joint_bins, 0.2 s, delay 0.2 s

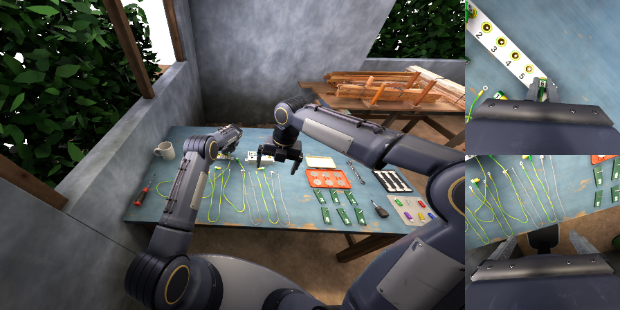R joints -15 32 26 83 -29 83 47, 445 -29 308, 0 0 -100, 0 -100 0, 110. L joints -4 72 -8 44 -37 55 72, 717 250 49, 24 30 -93, 80 -60 1, 15. Torso joints 535. Camera 51 22 750, 67 19 -72, 27 -96 0

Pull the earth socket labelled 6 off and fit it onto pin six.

128 128 128 127 128 128 128 255 129 131 128 126 128 127 128 0 128
